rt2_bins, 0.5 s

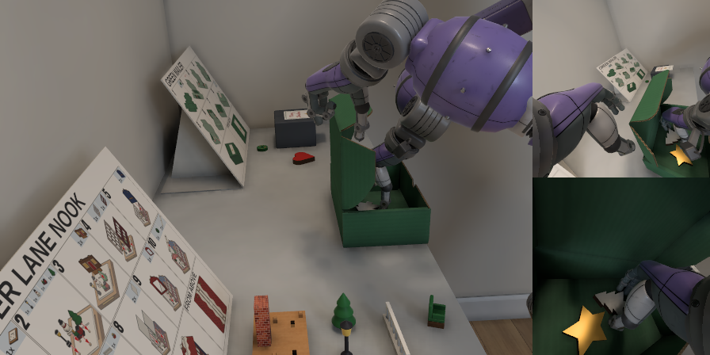R 532 -54 798, 2 -1 -100, 75 -66 2, 50, tips 15 12 124, 24 77 125, 6 77 125, -10 40 66. L 602 81 1014, -7 -32 -95, -66 72 -19, 62, tips 15 -8 124, 24 -85 125, 7 -85 125, -10 -40 67. Base. Camera 707 864 1273, 2 -92 -40, -100 1 -7

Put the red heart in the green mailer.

0 125 127 163 128 128 128 8 128 110 127 128 145 128 128 148 128 128 128 128 128 128 128 128 128 128 91 128 128 128 128 128 128 128 128 128 128 128 128 128 128 128
